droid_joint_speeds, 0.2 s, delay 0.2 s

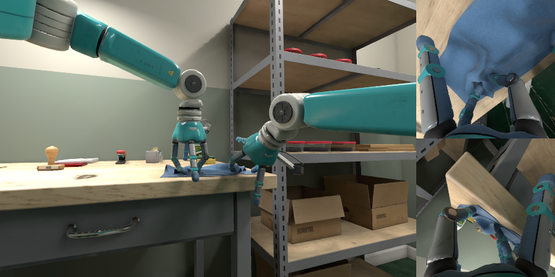R joints 91 3 -54 47 61 -46 -72, 640 186 914, 51 61 -60, -71 70 10, 48, tips 0 -30 123, 96 0 109, 0 31 123, -96 0 109. L joints 122 62 -119 90 -66 68 -8, 548 305 914, 13 8 -99, 66 -75 3, 15, tips 0 16 123, 96 0 109, 0 -12 123, -95 0 109. Torso joints 309. Camera 157 41 975, 88 47 5, 47 -88 0

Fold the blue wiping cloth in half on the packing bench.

[0.00, 0.00, 0.00, 0.00, 0.00, 0.00, 0.00, 0.62, 0.000, 0.000, 0.000, 0.000, 0.000, 0.000, 0.000, 0.000, 0.000, 0.000, 0.000, 0.000, 0.02, 0.06, -0.01, 0.07, -0.02, 0.00, 0.01, 0.46, 0.000, 0.065, -0.009, 0.000, 0.000, 0.000, 0.000, -0.072, -0.010, 0.000, 0.000, 0.000, 0.000]
